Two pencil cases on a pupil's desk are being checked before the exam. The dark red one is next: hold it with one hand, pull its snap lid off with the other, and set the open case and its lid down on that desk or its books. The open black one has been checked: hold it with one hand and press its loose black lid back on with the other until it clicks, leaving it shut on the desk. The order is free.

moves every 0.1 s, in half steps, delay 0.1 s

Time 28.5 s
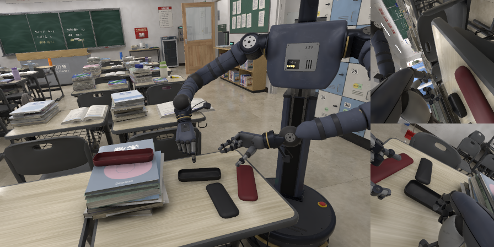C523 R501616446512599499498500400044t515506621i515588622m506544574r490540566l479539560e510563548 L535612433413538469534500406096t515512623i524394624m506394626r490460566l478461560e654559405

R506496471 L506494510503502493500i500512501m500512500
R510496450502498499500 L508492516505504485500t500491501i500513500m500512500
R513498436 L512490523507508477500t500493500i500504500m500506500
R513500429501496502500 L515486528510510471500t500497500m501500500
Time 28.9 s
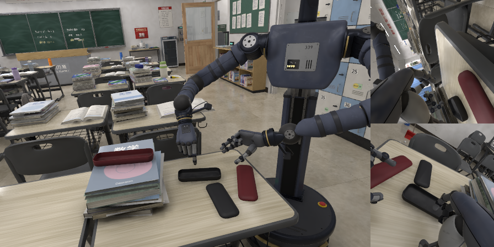C523 R503615440513599500498500400044t515506621i515588622m506544574r490540566l479539560e510565542 L536611435415543471532500405082t515503624i524406625m506405625r490460566l478461560e653555404

R514502433 L518488534510510466500t500489501i500505501m500504500l500500499
R511502452 L518490538509510464500t500498500i500503500m500503500l501500500
R507504473 L519492535509510464500t500490500i500504500m500505500r500499499l501500499
R503502489 L519494535509510464500t500503500i500499500m501500500r500499500l500500501
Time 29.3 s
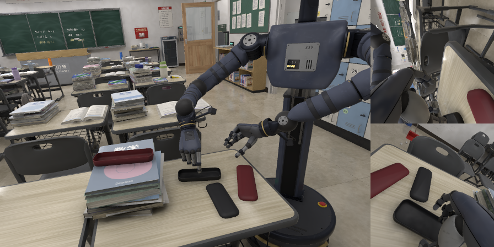C523 R505616426512599501500501400044t515506621i515588622m506544574r490540566l479539560e512569528 L540609443426564481524500403069t515494625i524411626m506409625r490460566l479461559e639529403

L517496536508510463500m500499500r500500501e414396575
L517500536505510462500r500500501e427426576
L518502534506510464500e442448570
L517504532506508466500e459472552
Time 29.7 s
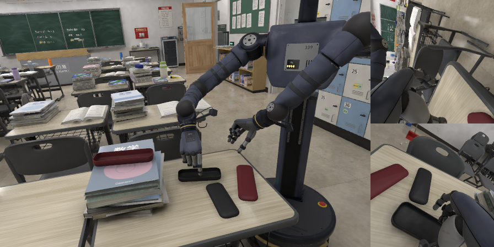C523 R506616425512599501500501400044t515506621i515588622m506544574r490540566l479539560e513569526 L545609451444583490517500401072t515496625i524410626m506409625r490460566l478461560e620506417

L513506530505506469500e472492535
L510506524504506476500e481502523
L506504515502504485500e489502513
L504502507e496502505
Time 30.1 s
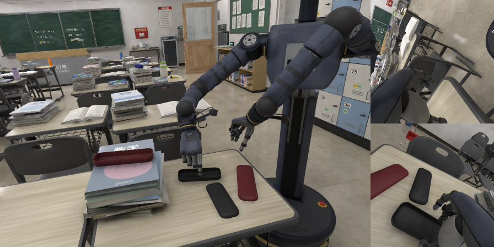C523 R506616425512599501500501400044t515506621i515588622m506544574r490540566l479539560e513569527 L549611457463593496511500401072t515497625i524410626m506409625r490460566l478461560e613503426

L502500503501500497500e501504497
Le502502496
hold
hold
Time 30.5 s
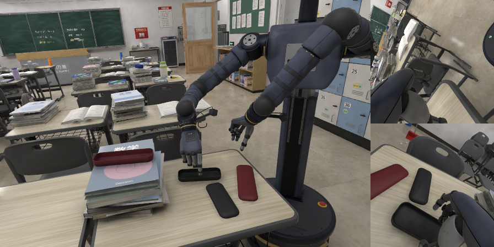C523 R506616425512599501500501400044t515506621i515588622m506544574r490540566l479539560e513569527 L549611458467594497510500401072t515497625i524410626m506409625r490460566l478461560e613504426

R500508500
R500516500499500498500
R500526500
R500532500t500502498i500496494
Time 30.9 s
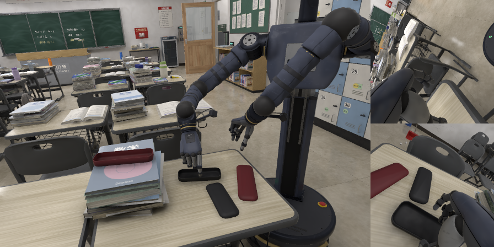C523 R506618425512599500500500400044t515506621i515588622m506544574r490540566l479539560e513569527 L549611458467594497510500401072t515497625i524410626m506409625r490460566l478461560e613504426

R502530499t500509490i501489486
R502520499t501511491i501493495
R500512500t500509498i500495502m500500498r500500498l500500498
R501510502t499504502i500497506m500500497r500500497
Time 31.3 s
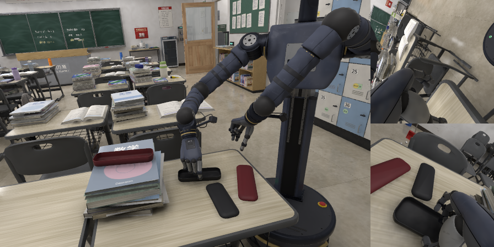C523 R506624425513599500500500400035t516513613i516581612m506544574r490540566l479539560e515571526 L549611458467594497510500401072t515497625i524410626m506409625r490460566l478461560e613504426

Rt499506500i500493499m500500497l501500497
R499518503t500508496i501493497m500500497r500500497
R499520503t500509496i501492497m500500497l500501498
Rt500510497m500500497r500501498l500501498
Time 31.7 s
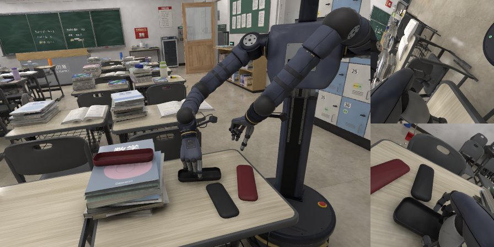C523 R506623424513599498500498400035t515512614i515580613m506544571r490540563l479539557e515572526 L549611458467594497510500401072t515497625i524410626m506409625r490460566l478461560e613504426

Rt500511498i501491500r499501498
Rt500511498m500500498l500501498
R500510504t500512499i501489500r500501498
R500504504
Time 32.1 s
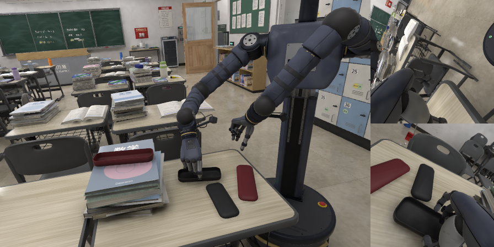C523 R506623424512599498500498400034t516513612i515580612m507544568r490541560l479540555e515572526 L549611458467594497510500401072t515497625i524410626m506409625r490460566l478461560e613504426

R500494504t501513497i502487497m500500499
R499482503t501513496i502485496r500500499l500500499 L500500500
R500474500
R500472500t500513497i502483495m500501498r499500499
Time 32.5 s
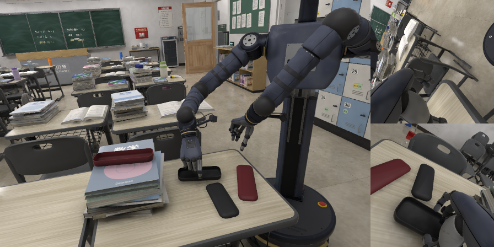C523 R506622425513599500500500400032t516515611i515581614m507544566r490542559l478541553e514571527 L549611458467594497510500401072t515497625i524410626m506409625r490460566l478461560e613504426

R500484500
R500494500t500515498i503482494r500501499l500500499
hold
Rt500516497i503480493m500500499r500501498l501501499
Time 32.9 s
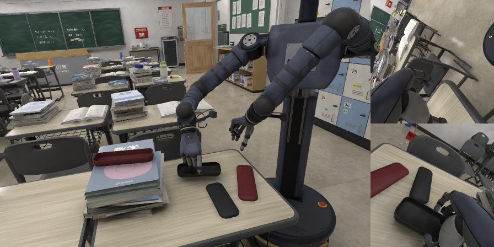C523 R506618425513599500500500400033t516515611i515581614m507545565r490542558l478541553e513570527 L549611458467594497510500401072t515497625i524410626m506409625r490460566l478461560e613504426

hold
hold
R508496509500498500500 L498500501
R518492522 L497502499e503508493
R531490540500496500500 L496504500e500512496
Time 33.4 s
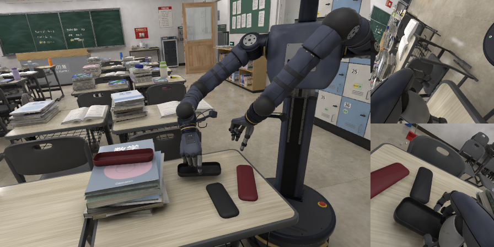C523 R506618426513599500501500400033t516515611i515581614m507545564r490543556l479542551e513570527 L549611458467594497510500401072t515497625i524410626m506409625r490460566l478461560e613504426

R543488556500494500500 L493506500e500514496
R553490573500494500500 L488508500e497514499
R561496582500492500500 L487508498e496516500
R563506581500492500500 L488508500499500498500e496518500
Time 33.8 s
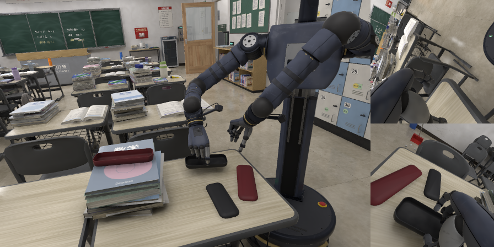C523 R515616437512599500504500400033t516515611i515581614m507545564r490543556l479542551e512568540 L547613458467594497510500401072t515497625i524410626m506409625r490460566l478461560e613507425

R556516574500494500500 L488508500
R544524558501494497500 L489510497
R531528540 L490510499
R518528522500498500500 L492506498e500516496
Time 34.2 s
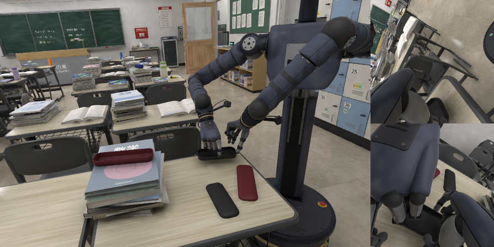C523 R527619453512599501509500400033t516515611i515581614m507545564r490543556l479542551e512564556 L545615458468595497510500401072t515497625i524410626m506409625r490460566l478461560e612510426

R508524509500498500500 L495504499e504516491
R504514502 Le501510495
R500508500
R500508500
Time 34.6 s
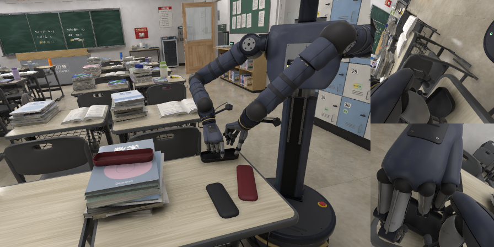C523 R529623456512599500510499401033t516514611i515581613m507545564r490543556l479542551e513564558 L543616458468595497510500401072t515497625i524410626m506409625r490460566l478461560e612513425

Rt501518497m500500499l500500499
hold
hold
L495506499e499512498
L490514499e498526497
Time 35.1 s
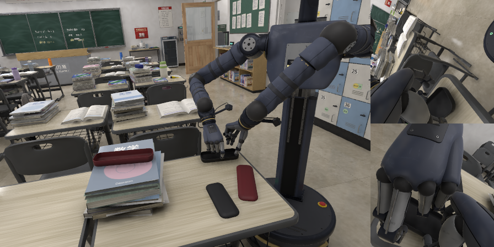C523 R529623456512599500510499401034t516514611i515580613m507545563r490543556l478542551e513564558 L543616458468595496510500401072t515497625i524410626m506409625r490460566l478461560e612513425

L488524500e500536496
Rt500514498i502485496 L488528500t500497500i500502500m500504500e497538499
Rt500505500i501495499 L491526501t500489500i500510500m500512500e501534497
Rt500499501i500501501 L496522500m500512500
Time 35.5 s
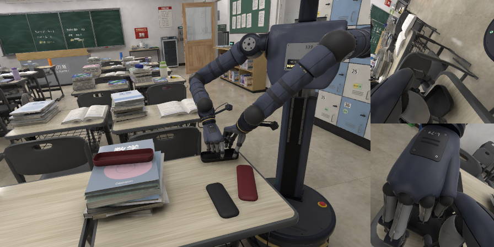C523 R529623456512599500510499401034t516513611i515580613m507545563r490543556l478542551e513564558 L541620458468595497510500401071t515496625i524410626m506410625r490460566l478461560e612519424

Rt500498504i500502504 L499514498t500495500i500510500m500512500
Rt500497506i500504507 Lt500501500i500499500m500501500
R500504500t500497507i500503508 L502504499t501490499i500502499m500505498r500500498l501500498
R500498500t500496506i500503506m500499505r500499502l500498504 Lt502477497i499507499m500509497r500500497l501500497
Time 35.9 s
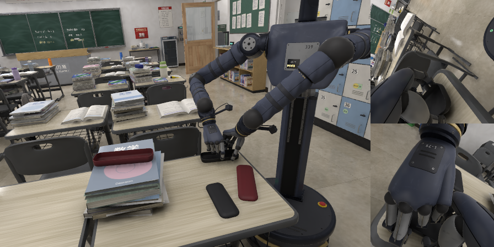C523 R529624456512599500510499401039t515510615i515584617m507545563r490543556l478542551e513564558 L541623458468595497510500401058t515492625i524419626m506420626r490460566l478461560e612523424

R500488500i500502503m500498507r500498506l500499503 Lt502470495i499512498m499513496r500500497
R500478500i500502500m500498507r500499504l501498505 Lt502473496i499513499m499514497r500500497l501500497
R500458500m500500506l501499503 Lt502471494i499516498m500518496r500500497
R500440500t500501497i500497494m500501505r500499505l501499505 Lr500500497l500500498
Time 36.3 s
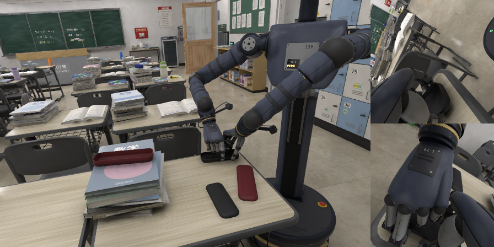C523 R529622456512599501510500401043t515506621i515587622m507543569r490541561l478540554e513563558 L541623458468595497510500401055t515488624i523419625m506419625r490460563l479461557e612523424

R498428501t500504495i500497497r500499505 Lr500500497l500500498
R500424500t500508498i500493500m500501500r500499503l500500502
R500440500t500501497i500499498m499500500r500500501l500500501 L501500497500500500500m499517496r500499497l500499498
R502462499t500504500i500495499
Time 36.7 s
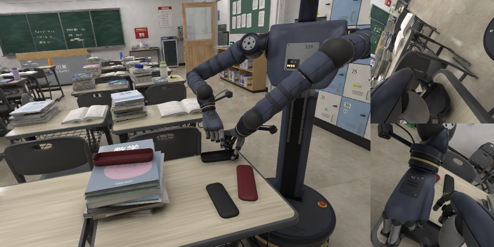C523 R529607456512599501510500401038t515511618i515583619m507544574r490540565l479539559e510558559 L541623458468595497510500401054t516489624i523419625m507420625r490460559l479461554e612523424

R500482500t500512499i501488497m500500497r500501498l500501498
Rt499500500i500501500m500500501r500500501l501500500 Lr499499499l500499499
Rt500504499i500497499m500500499r500500499l500500499
Rt501509497i501492497m500500497r500500497l500500498
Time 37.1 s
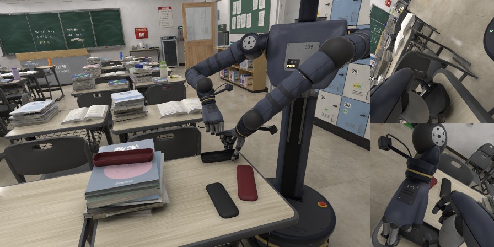C523 R529602456512599501510500401026t515518617i516575617m506544572r490541565l479539558e509556559 L541623458468595497510500401054t516489624i523419625m506420625r490459557l479460552e612523424

Rt501512497i501488497m500500497r500500497l501500497 Lr500499499l500499499
Rt500492500i500508500m500500502r500500502l500500502e489480497
R501500497t499485500i499515501m500500504r500500502l500500502e481462495
Rr500500502l500500502e481458495
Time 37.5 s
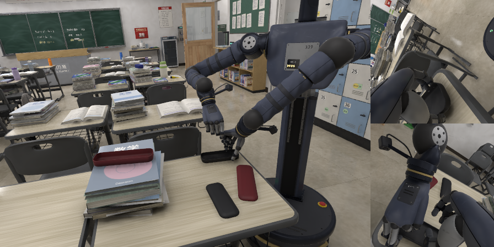C523 R529602456512599501511500401018t516524615i516570615m506543571r490540563l479539557e508554558 L541623458468595497510500401054t516489624i523419625m506420625r490458556l478458551e612523424

R500500500t499494499r500500501l500500501e485462495
Re488466496
Rr500500501e488466496
Re490468494
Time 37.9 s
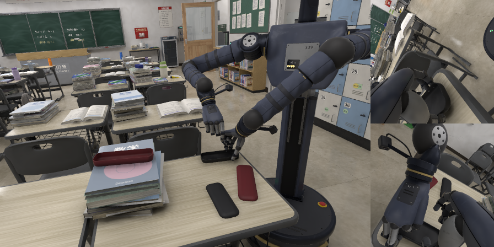C523 R529602456512599501510500401038t515510615i515583616m506544574r490540565l478539559e504546557 L541623458468595497510500401054t516489624i523419625m506420625r490458556l478458551e612523424

Re491470493
Re491472493 Lt501470494r500499500
Re491472493
R500498500
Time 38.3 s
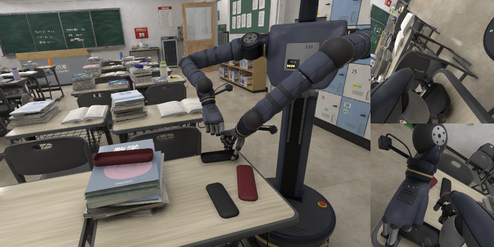C523 R529602456512599501510500401038t515510615i515583616m506544574r490540566l478539560e502539556 L541623458468595497510500401054t515489624i523420625m506420625r490458556l478458551e612523424

R500490496500504500500e496484493
R499478491500510500500
R497458483500518500500
R497442476500524500500
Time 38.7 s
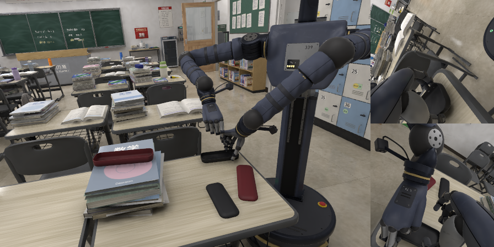C523 R529600455512599500507500400038t515510615i515583616m506544574r490540566l478539560e501535555 L541623458468595497510500401054t515489624i523420625m506420625r490457556l478458551e612523424

R497428464500530500500
R496420454501534502500
R494424443501536502500
R493432434500538500500
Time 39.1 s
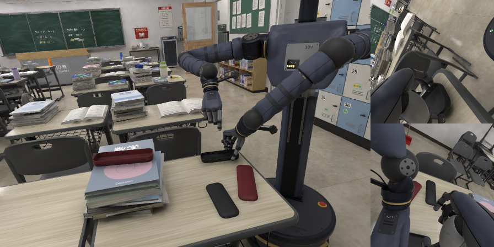C523 R528585448512599498485500401038t515510615i515583616m506544574r490540566l478539560e500534549 L541623458468595497510500401054t515489624i523420625m506420625r490457556l478458551e612523424

R491446426500538500500
R490464417500538500500
R490488413500538500500e506504401
R490510413500538500500
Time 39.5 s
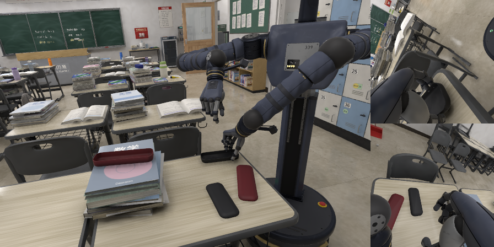C523 R526573432511599495458500409038t514510615i515583616m506544574r490540566l478539560e499535531 L541623458468595497510500401054t515489624i523420625m506420625r490457556l478458551e612523424

R491534419499538503500
R493554425499538503500
R492568432500538500500
R492578440500536500500
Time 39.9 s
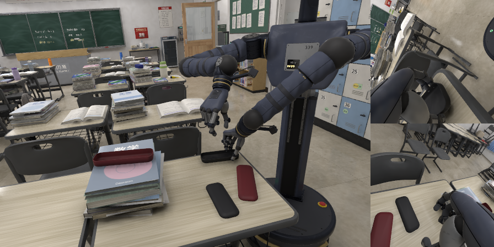C523 R524579414509599492434500425038t514510615i515583616m506544574r490540566l478539560e503539510 L541623458468595497510500401054t515489624i523420625m506420625r490457556l478458551e612523424

R493584446498536501500
R495588452498538501500e542538442
R496592458501538502500e548538443
R496592465501538502500e552538446
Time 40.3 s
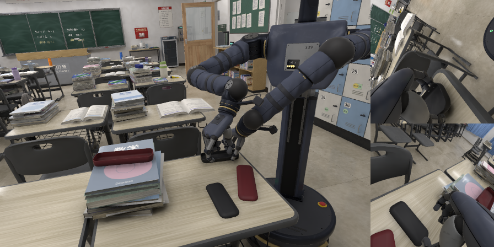C523 R522596401507599490415500447038t515510615i515583616m506544574r490540566l478539560e512548496 L541623458468595497510500401054t515489624i523420625m506420625r490457556l478458551e612523424

R497588472500534500500
R497578476498530501500
R499558482498522501500
R500538488500514500500e528508476
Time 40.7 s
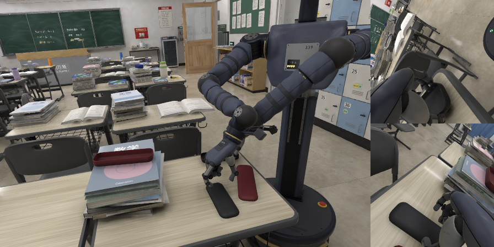C523 R521615394504599489404500470038t515510615i515583616m506544574r490540566l478539560e523556485 L541623458468595497510500401054t515489624i523420625m506420625r490457556l478458551e612523424

R499520494500508500500e512496486
Lt500470494i500514498
hold
hold
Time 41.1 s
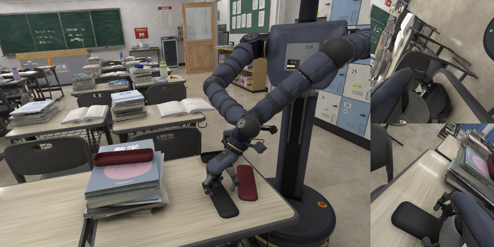C523 R521620393503599488403500477038t514510615i515583616m506544574r490540566l478539560e527557482 L541623458468595497510500401054t515489624i523420625m506420625r490457556l478458551e612523424

hold
hold
Re495486496
Re492470491
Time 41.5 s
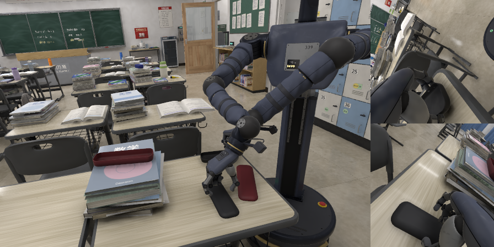C523 R521620393503599488403500477038t514510615i515583616m506544574r490540566l478539560e527556482 L541623458468595497510500401054t514489624i524420625m506420625r490457556l478458551e612523424

Re492462486
Re494462485 Lt503470494
Re495462484
Re496460486
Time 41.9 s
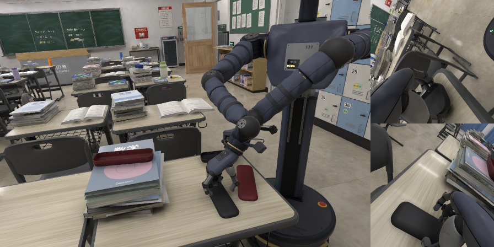C523 R521620393503599488403500477038t514510615i515583616m506544574r490540566l478539560e526549480 L541623458468595497510500401054t514489624i524420625m506420625r490457556l478458551e612523424

R500504500
R500512500
R501520502
R500526500e510510494
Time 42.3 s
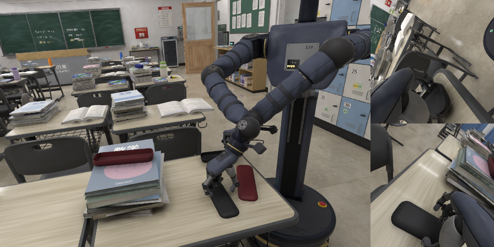C523 R521621393503599488403500477038t514510615i515583616m506544574r490540566l478539560e526545478 L541623458468595497510500401054t515489624i524420625m506420625r490457556l478458551e612523424

R500524500e509504492
R500516500t501501498i500499497e506500494
R500510500t501505493i500496493e504496495
R500506500t501505493i500496493e503492493
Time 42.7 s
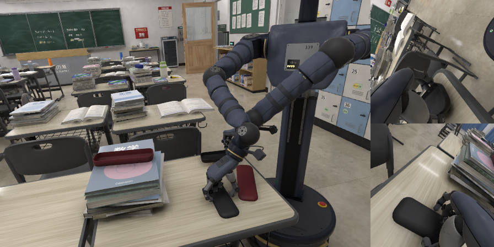C523 R521626393503599488403500477038t515510614i515583615m506544574r490540566l478539560e527546477 L541623458468595497510500401054t515489624i524420625m506420625r490457556l478458551e612523424

R500504500t501504495i501495496e503492493
R500502500t500503502i501493501e503492493
R500502500t499510502i502486499m500500497r500500497l501500498e503492493
Rt500518499i503480496e503492493
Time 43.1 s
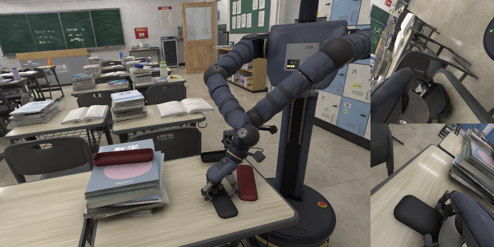C523 R521627393503599488403500477035t516513609i515582610m506544574r490540566l478539560e528544475 L541623458468595497510500401054t515489624i524420625m506420625r490457556l478458551e612523424

R501504502t500520497m500500497r500500497l501500497
Rt500520495i502481494m500500497r500500497 L498502501
R501504502m500500497r500500497l501500497 Lt503470494i498514498
R500500500t500520496m500500497r500500497
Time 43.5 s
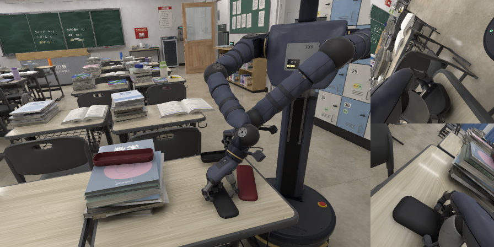C523 R521627393503599488403500477034t516513611i516581611m506544570r490540562l479539557e528543475 L541623458468595497510500401054t515489624i524420625m506420625r490457556l478458551e612523424

R500490500m500500497r500500497l500500498
R500480500m500500497l500500498
R498470501t501520495i503481494m501500497r500501498l500501498
R500464500
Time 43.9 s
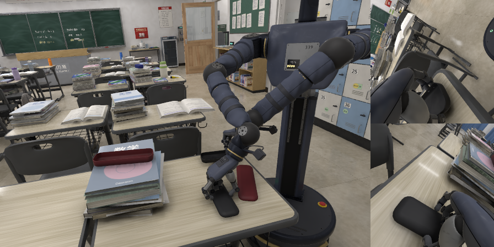C523 R521625393503599488403500477034t515513612i515581611m506544566r490540559l479539554e527542475 L541623458468595497510500401054t515489624i523420625m506420625r490457556l478458551e612523424

R500468500m500501498r499501498l500501499
R500478500
R500490500
Rm500500499r500502499l500501499
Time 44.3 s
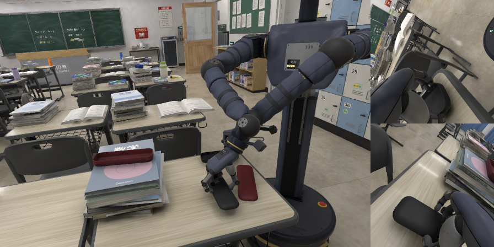C523 R521619393503599488403500477035t515513612i515581611m506545564r490541557l479541552e525538476 L541623458468595497510500401054t515489624i523420625m506420625r490457556l478458551e612523424

hold
hold
R496494509500496500500
R489488521500490500500e473480521
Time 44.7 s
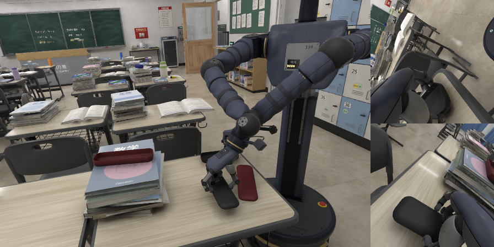C523 R521618393503599488403500477035t515513612i515581611m506545563r490543556l478542551e525538476 L541623458468595497510500401054t515489624i523420625m506420625r490457556l478458551e612523424

R478480537500482500500e455468541
R471474550500476500500
R463470562500470500500
R459468571499464498500
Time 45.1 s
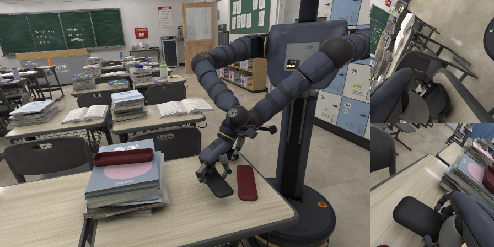C523 R516614402504599489407500463035t515513612i515581611m506545563r490543556l478542551e516533484 L541623458468595497510500401054t515489624i523420625m506420625r490457556l478458551e612523424

R456466575499462498500
R456470578502462499500e450464607
R457474580502462499500e460464605
R457476580501462497500e469472607
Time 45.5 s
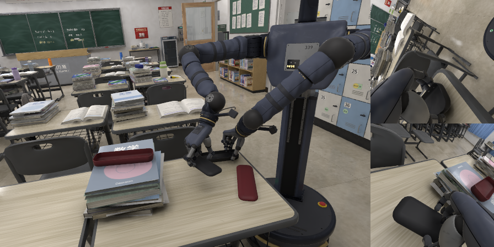C523 R506607418507599490422500438035t515513612i515581611m506545563r490543556l478542551e503526506 L541623458468595497510500401054t515489624i523420625m506420625r490457556l478458551e612523424

R458478581499462498500e478476607 Le498498501
R459480583500464500500 Le504506495
R461482584500464500500
R465484582502462499500e501498599
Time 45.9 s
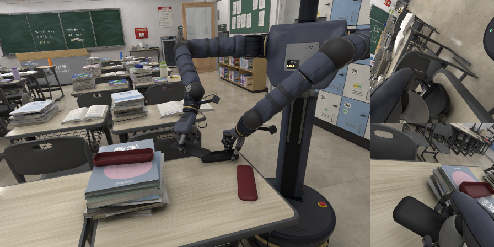C523 R497602436510599493442500419035t515513612i515581611m506545563r490543556l478542551e498520529 L541623458468595497510500401054t516489624i523420625m506420625r490457556l478458551e612524424

R477492582502462499500e507506594
R491500578502462499500e510514583
R512514563500460500500
R531526544500460500500
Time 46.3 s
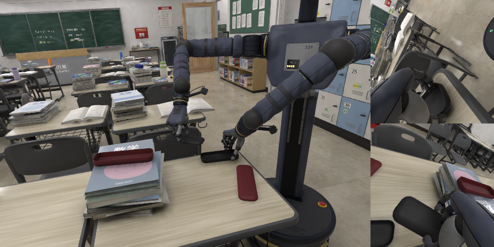C523 R494601454513599496467501406035t515513612i515580611m506545563r490543556l478542551e499521550 L541623458468595497510500401054t516489624i523420625m506420625r490457556l478458551e612524423

R550540521502462499500
R561550501502462499500
R567554488502464499500
R568552485500470500500
